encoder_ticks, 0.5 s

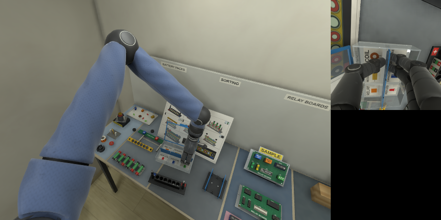R joints 128 46 98 113 52 17 -4, 118 -835 27, 3 14 -99, -42 90 11, 1, tips 0 -11 175, 15 12 177, -15 11 177. Torso joints 661. Base. Camera -146 -382 845, 53 -54 -65, -71 -70 1
3507,2573,3161,3329,2635,2244,1998,1,0,-11,175,15,12,177,-15,11,177,661,0,0,2048

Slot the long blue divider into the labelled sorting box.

3517,2557,3135,3336,2651,2260,1999,0,0,-11,175,15,12,177,-15,11,177,661,0,0,2048
